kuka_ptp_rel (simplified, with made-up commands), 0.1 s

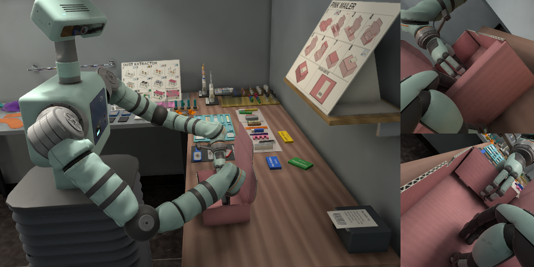R joints 37 20 -29 81 90 -91 -26, 472 -62 12, 0 0 -100, 8 100 0, 22, tips 12 22 104, 18 56 105, 3 57 105. L joints 39 37 -42 83 110 -67 -42, 468 87 23, 1 -22 -97, -9 97 -22, 36, tips 13 -15 104, 18 -63 105, 3 -65 105. Torso joints 297. Base. Camera 373 -977 688, 3 92 -40, 100 -5 -6

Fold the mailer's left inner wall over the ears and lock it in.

R: GRIP(20.8)
L: PTP_REL {A1 0.20, A2 0.11, A3 -0.24, A4 0.05, A5 -0.39, A6 -0.06, A7 0.39}
L: GRIP(25.1)
L: SET_thumb({thumb_x 0.5, thumb_y -1.6, thumb_z -0.3})
L: SET_index({index_x 0.0, index_y 1.3, index_z -0.2})
L: SET_middle({middle_x 0.0, middle_y 1.4, middle_z 0.2})
